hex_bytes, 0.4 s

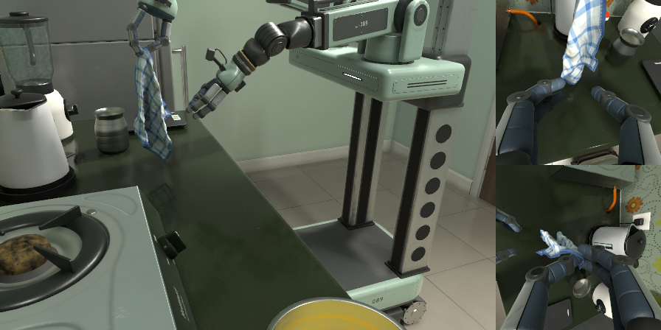R -242 149 976, -31 88 -35, -86 -42 -30, 0, tips 0 -2 142, 12 7 145, -12 8 145. L -131 284 985, -76 65 -6, -15 -9 99, 38, tips 0 28 146, 12 -27 147, -12 -27 147. Camera 462, 0 41 91, 100 0 0

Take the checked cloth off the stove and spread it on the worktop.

7F986882E7B38207FBFFF80080080080080080080080080084B9C98AFBD3941691B28800800800800800800800800800
